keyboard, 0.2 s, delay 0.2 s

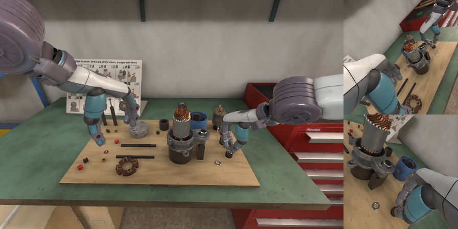R 208 371 403, 0 100 1, -41 0 91, 5, tips 22 44 153, 30 69 155, 5 70 154. L -140 231 313, 0 100 0, -54 0 -84, 74, tips 21 -11 153, 30 -105 155, 5 -105 154. Base. Camera 436, 0 52 86, 100 0 0

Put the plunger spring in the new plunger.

R> a16 r35 w1 x5 L> x1
